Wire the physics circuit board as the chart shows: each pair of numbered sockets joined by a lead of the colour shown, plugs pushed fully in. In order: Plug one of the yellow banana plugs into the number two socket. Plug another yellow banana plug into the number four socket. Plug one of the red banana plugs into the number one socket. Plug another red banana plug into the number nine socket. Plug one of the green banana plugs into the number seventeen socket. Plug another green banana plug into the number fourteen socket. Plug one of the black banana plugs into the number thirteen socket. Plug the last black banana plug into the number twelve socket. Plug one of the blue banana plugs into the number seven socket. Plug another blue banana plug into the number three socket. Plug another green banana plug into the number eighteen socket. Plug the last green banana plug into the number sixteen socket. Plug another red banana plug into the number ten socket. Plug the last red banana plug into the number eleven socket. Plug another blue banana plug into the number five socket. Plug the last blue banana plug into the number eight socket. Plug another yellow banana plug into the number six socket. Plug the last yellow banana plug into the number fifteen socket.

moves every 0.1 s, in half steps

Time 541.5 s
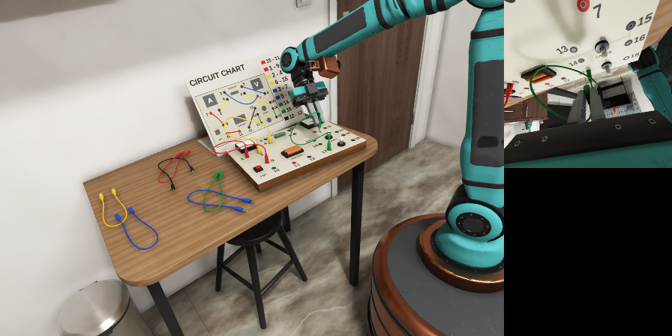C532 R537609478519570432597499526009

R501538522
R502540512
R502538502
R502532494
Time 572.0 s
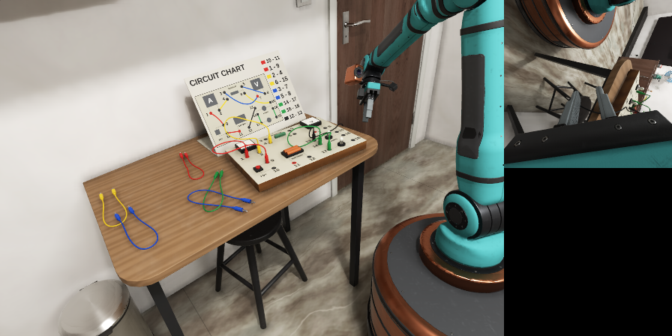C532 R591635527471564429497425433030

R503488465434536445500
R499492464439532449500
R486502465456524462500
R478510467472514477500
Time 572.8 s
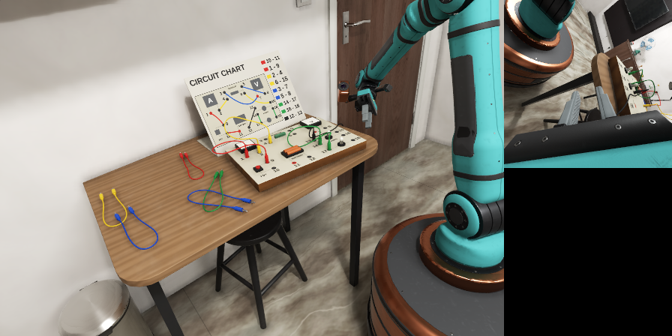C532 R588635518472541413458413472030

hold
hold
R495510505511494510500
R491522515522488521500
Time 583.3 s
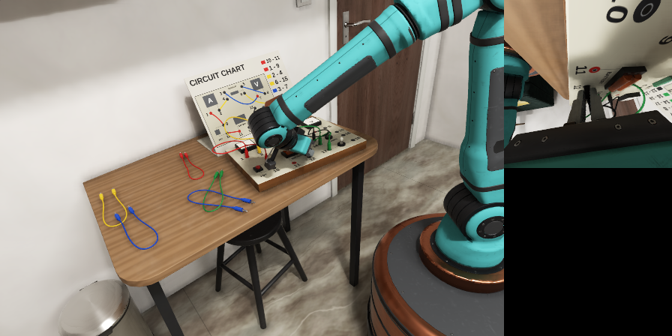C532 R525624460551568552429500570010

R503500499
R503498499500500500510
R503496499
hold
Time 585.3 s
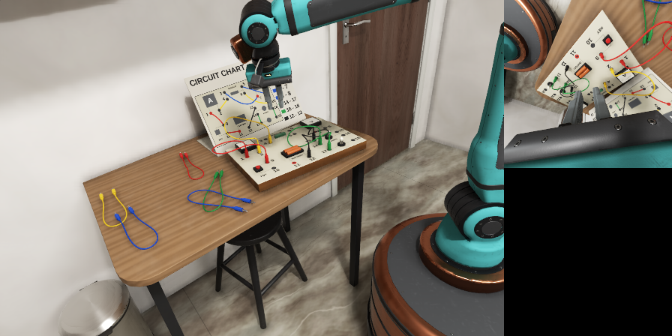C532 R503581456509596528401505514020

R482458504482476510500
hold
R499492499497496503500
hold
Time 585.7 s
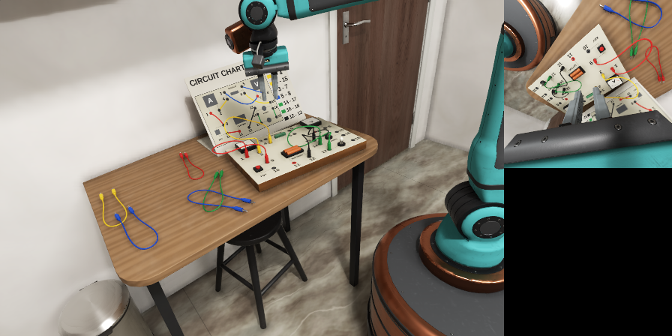C532 R500575457500598518400500499020

hold
hold
R482500473494492497510
R460504443486482492500
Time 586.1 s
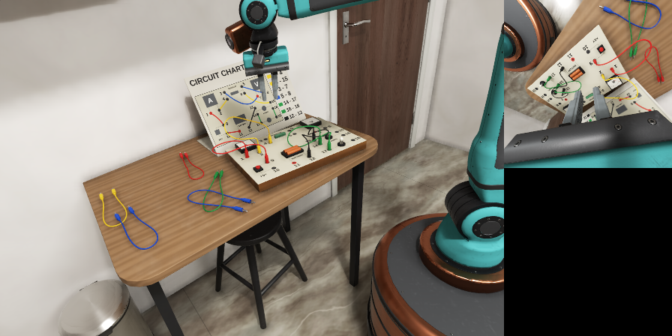C532 R499574456500599517400500498028

R431510408471468483500
R413518386458454478500
R412528383450446474500
R422544394448442474500
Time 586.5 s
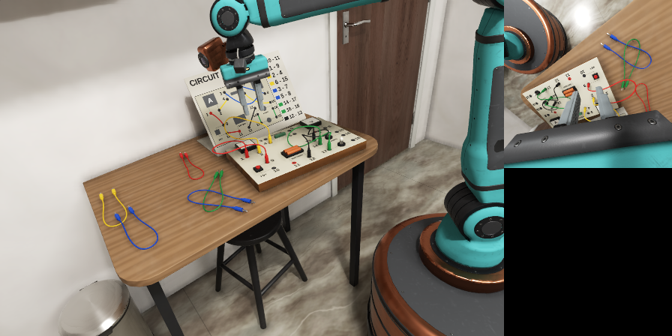C532 R486577440510600498404509475030

R439572413447442472500
R454598433444440472500
R467626451444438470500
R478642462442438470500
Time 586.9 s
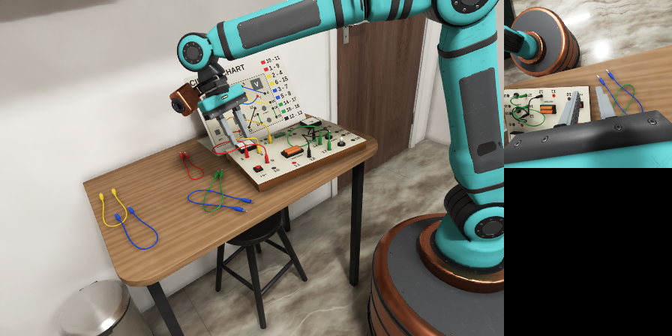C532 R477592427531592476421511440030

R483652472447444472500
R486650475455454477500
R492628482470470485500
R496598489
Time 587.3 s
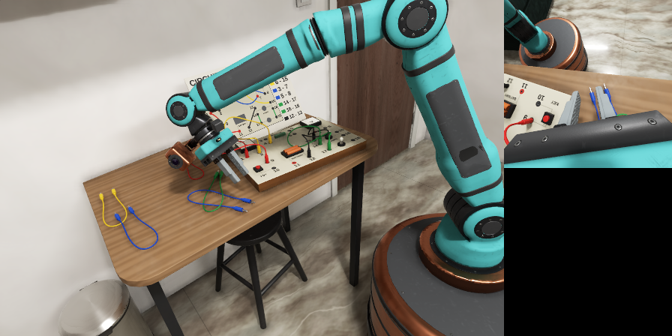C532 R474618423552578465442501418030

R501556496
R501526497
hold
hold
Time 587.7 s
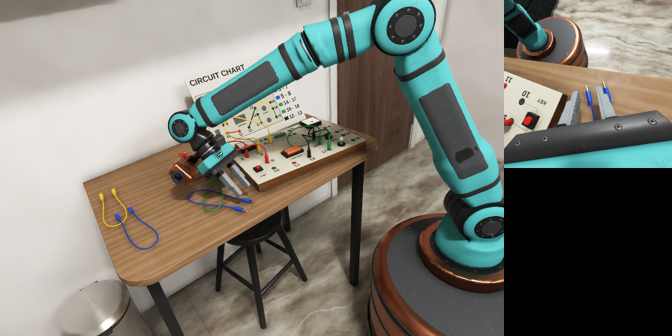C532 R473625422554576464444500417030

hold
R502498499
R503508501501496502493
R503528503501492502500
R503544503500492500500
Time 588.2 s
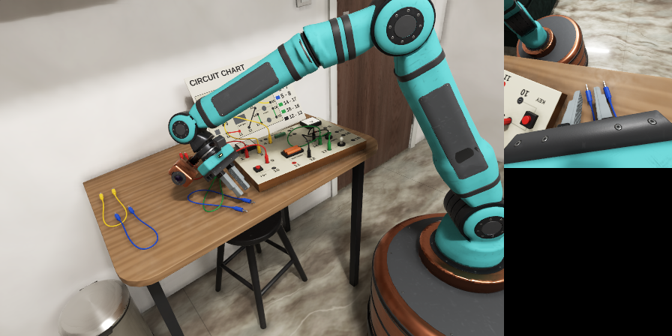C532 R473627423554577465446500416023

R503548503500494500500
R502536501
hold
hold
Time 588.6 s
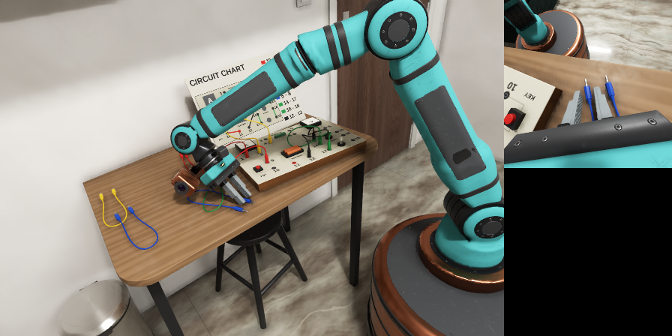C532 R474634423555577466448500415023

hold
R501498498500500500477
hold
hold
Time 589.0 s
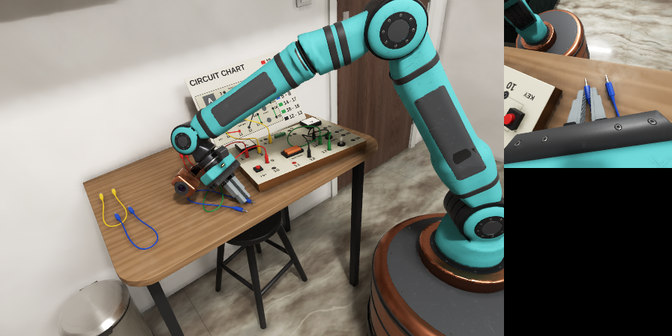C532 R473634423555577466448500415010

hold
hold
hold
R502466499501498502500
R499430498500492506500
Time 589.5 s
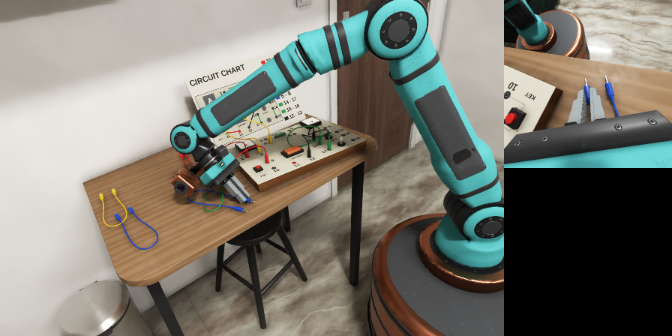C532 R473632423555577467448500414009

R493384496497474518500
R485358492494454529500
R477348490491436537500
R475348489491426545500
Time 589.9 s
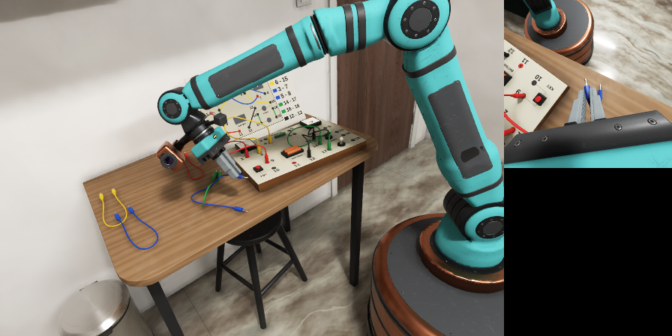C532 R470609422548585478474489404009

R474356489489420548500
R477360489489418549500
R478364492489418550500
R481366490488420549500
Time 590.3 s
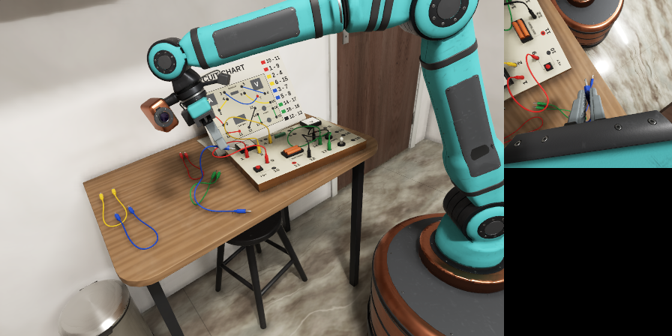C532 R466586421530595491526483405009

R481364492489420549500
R484360492488420549500
R482352491489420549500
R483348489489426545500
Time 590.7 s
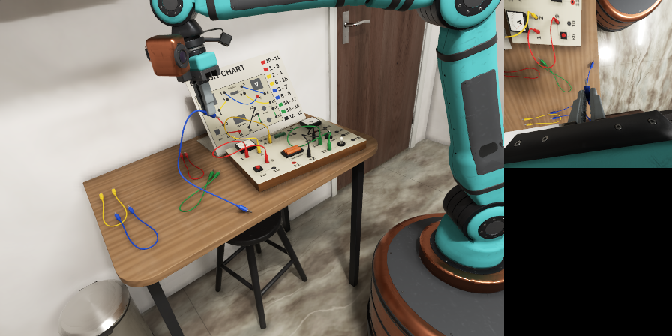C532 R463562420505600492570491429009

R486364492491440536500
R489392493493458525500
R494432494497478514500
hold
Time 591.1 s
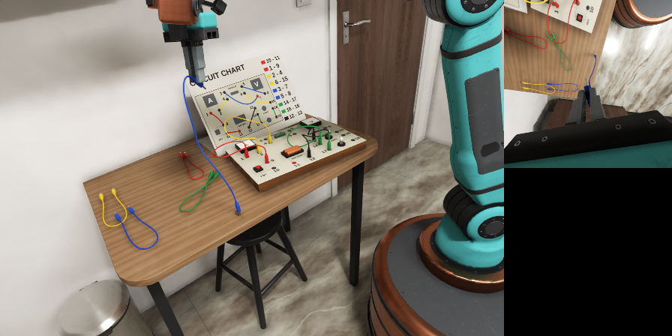C532 R461545419493599489585500447009

hold
hold
hold
hold
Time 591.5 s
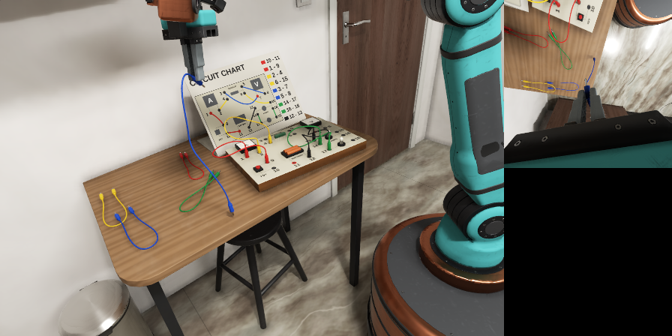C532 R460545419493599489585500448009

hold
hold
hold
R534498497498498500500
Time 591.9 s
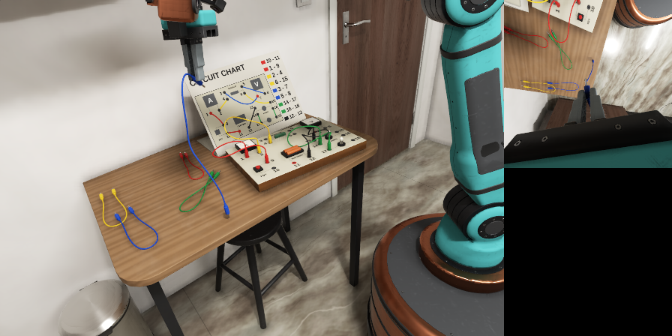C532 R460545419493599489585500448009

R571498497496496500500
R615498497494496499500
R644498498492496499500
R662500498492496500500
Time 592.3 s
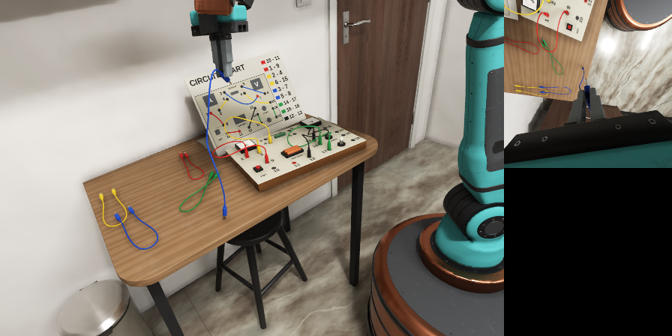C532 R476545419493599485586498449009

R668502498491496502500
R670504502491498503500
R667508511490500505500
R664510523489504506500
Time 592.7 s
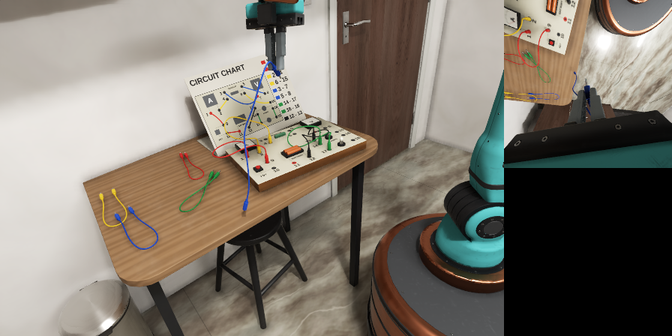C532 R507546420491597479587497451009

R661514534489508508500
R658520548490514510500
R651524557490518513500
R644528567492524514500
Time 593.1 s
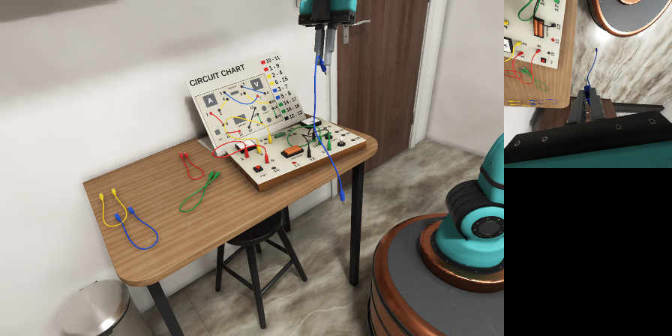C532 R530549427484595474584499445009

R633528570494528515500
R621528571495532513500
R610528568498534514500
R601526565499536513500
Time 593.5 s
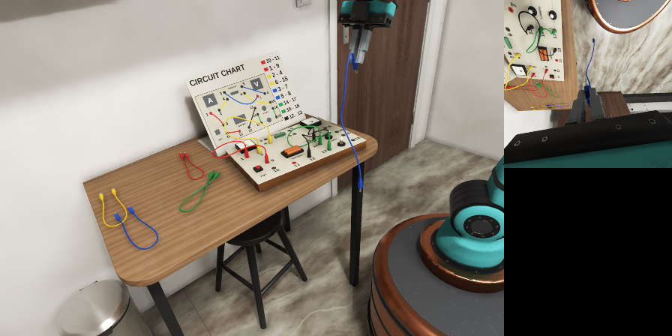C532 R554555440469591474571504430009

R593524562500538513500
R585522558501538513500
R582520555503538513500
R578520554504538511500
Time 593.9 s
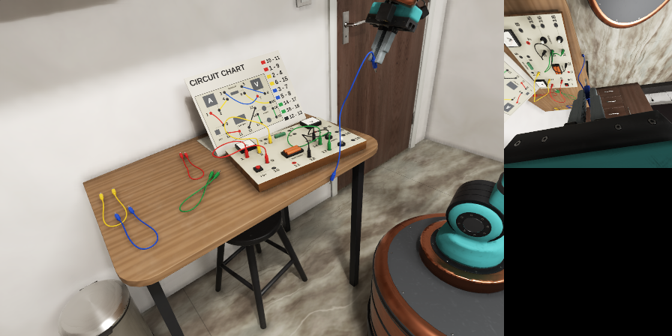C532 R569559450456588481554509416009

R575520552505540511500
R572520551504540510500
R571518551504542510500
R570518553505542508500
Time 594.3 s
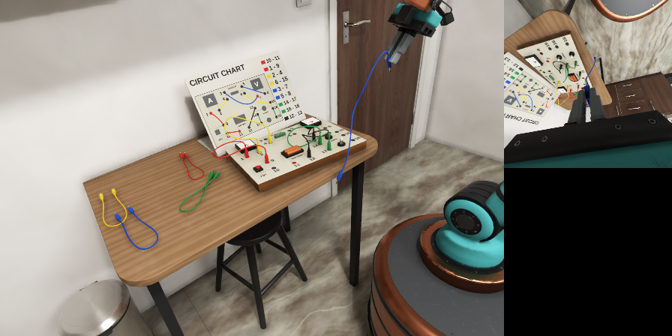C532 R581562458447585494532513406009

R568516553505542507500
R569518555506542507500
R569518556506544507500
R567522566504542507500
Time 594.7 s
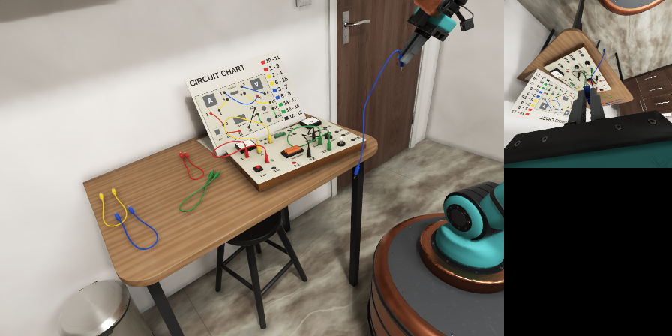C532 R593566467443582509508517402009

R564522575500540506500
R559524585498538505500
R546528605493530508500
R528530628489518509500
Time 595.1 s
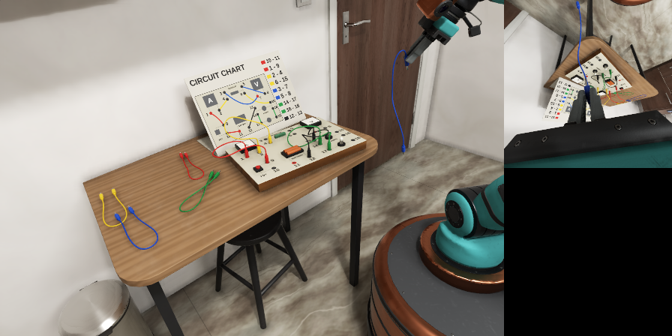C532 R601570481442579519488515402009

R499532646488504510500
R471532651487492513500
R445528650489484513500
R430526647492482514500
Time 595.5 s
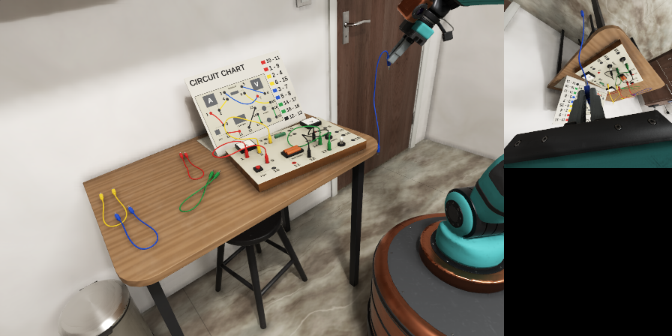C532 R596575506436576510492506401009

R420524644493482514500
R417524643495482513500
R416524642497484514500
R415524641500486513500
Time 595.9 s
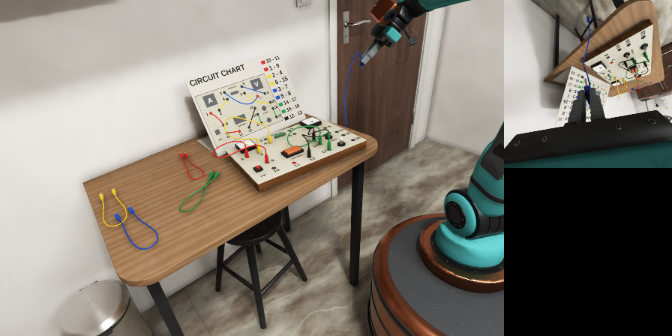C532 R584579528431573502500503400009

R414526630501486512500
R411526615500488510500
R409530578498486511500
R407532537498486509500
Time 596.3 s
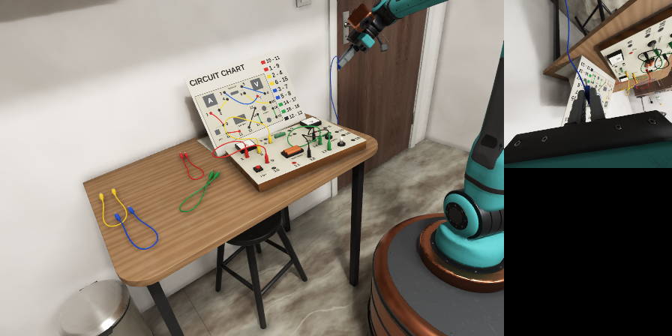C532 R568585549427568494509502400009

R409536479497484509500
R411538430497482507500
R418538387497480506500
R426538362497480506500
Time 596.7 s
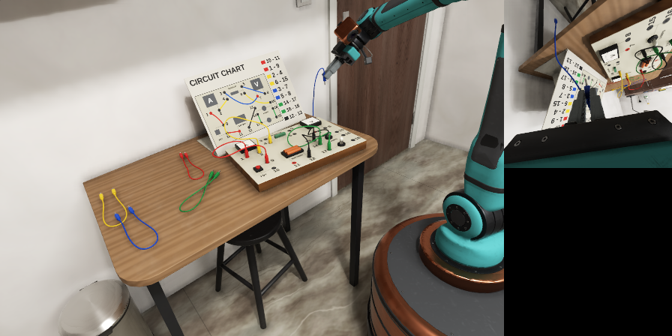C532 R553592538426565486519501402009

R432538349498482506500
R435542345498488504500
R439548352498492502500
R445556363
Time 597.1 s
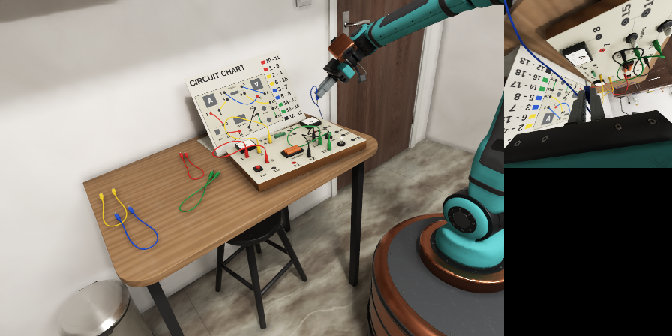C532 R541600513426564480526500403009

R459566395
R473572427
R488572459
R495564480
